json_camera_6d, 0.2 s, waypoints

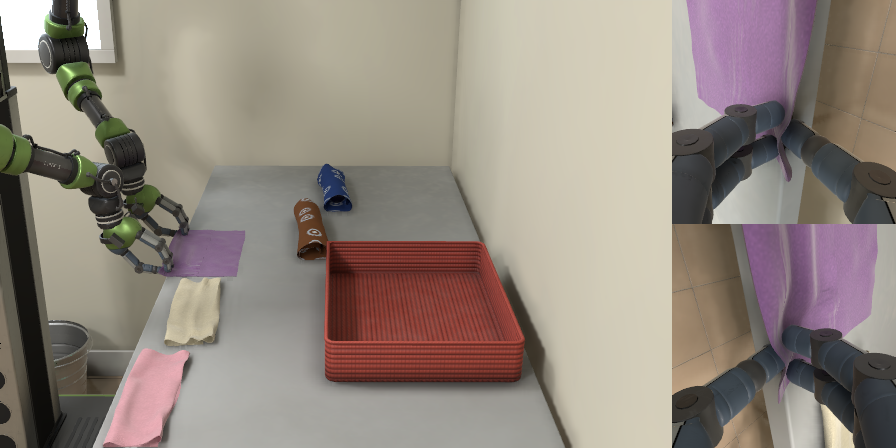R -380 95 1854, 74 63 24, 67 -68 -29, 0, tips 0 -7 147, 12 7 149, -12 8 148. L -381 16 2054, 74 63 23, -67 68 29, 0, tips 0 6 147, 12 -8 149, -12 -9 148. Base. Camera 1587, 0 -93 -37
{"right": {"position": [-0.380, 0.095, 1.854], "rotation": [0.019, -0.375, 0.927, 0.668, -0.685, -0.291], "gripper": 0.000, "thumb": [0.000, -0.007, 0.147], "index": [0.012, 0.007, 0.149], "middle": [-0.012, 0.008, 0.148]}, "left": {"position": [-0.381, 0.016, 2.054], "rotation": [-0.020, 0.369, -0.929, -0.671, 0.684, 0.286], "gripper": 0.000, "thumb": [0.000, 0.006, 0.147], "index": [0.012, -0.008, 0.149], "middle": [-0.012, -0.009, 0.148]}, "base": [0.000, 0.000, 0.000]}

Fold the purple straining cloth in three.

{"right": {"position": [-0.380, 0.095, 1.854], "rotation": [0.019, -0.374, 0.927, 0.680, -0.675, -0.286], "gripper": 0.001, "thumb": [0.000, 0.005, 0.142], "index": [0.012, -0.003, 0.144], "middle": [-0.012, -0.001, 0.144]}, "left": {"position": [-0.381, 0.016, 2.054], "rotation": [-0.019, 0.369, -0.929, -0.677, 0.679, 0.284], "gripper": 0.000, "thumb": [0.000, -0.013, 0.136], "index": [0.012, 0.011, 0.140], "middle": [-0.012, 0.008, 0.140]}, "base": [0.000, 0.000, 0.000]}
